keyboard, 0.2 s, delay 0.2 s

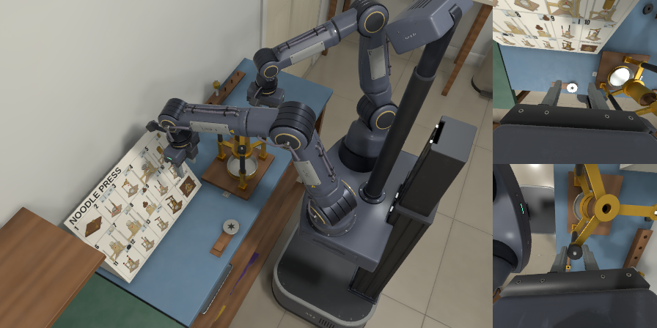R 55 1027 948, 0 100 -1, -94 0 35, 29. L -186 1009 729, 1 100 0, 48 -1 88, 52. Base. Camera 2077, -1 81 59, 100 1 0

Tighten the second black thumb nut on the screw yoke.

R> a1 e25 x29
